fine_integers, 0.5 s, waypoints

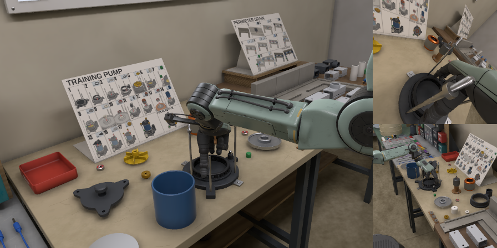R 556 41 48, 2 2 -100, 62 -79 -1, 115, tips 19 -12 148, 31 124 150, 8 122 150, -13 51 67. Base. Camera -79 508 516, 78 -48 -40, -54 -84 -6
55583,4140,4804,-29537,-10204,-391,11520,1908,-1189,14777,3089,12356,14970,756,12238,14979,-1348,5120,6701,0,0,0

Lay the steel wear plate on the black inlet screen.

55583,4140,12804,-29525,-10201,-374,11520,1907,-1291,14777,3089,12557,14970,756,12457,14981,-1340,4840,7872,3,0,-2
